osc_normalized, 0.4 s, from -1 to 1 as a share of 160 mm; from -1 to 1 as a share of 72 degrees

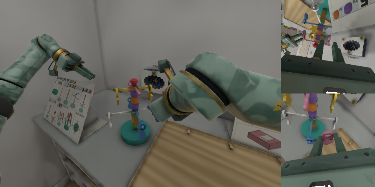R 524 140 241, 62 48 -62, 77 -52 36, 32. L 515 490 308, 40 -67 -63, 84 54 -5, 24. Base. Head 31 23. Camera 238 48 417, 79 47 -39, 51 -86 0

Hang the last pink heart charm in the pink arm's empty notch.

[-0.156, 0.283, 0.163, 0.135, -0.038, -0.063, 1.00, 0.000, 0.000, 0.000, 0.000, 0.000, 0.000, 0.56, 0.000, 0.000, 0.000, 0.000, 0.000]
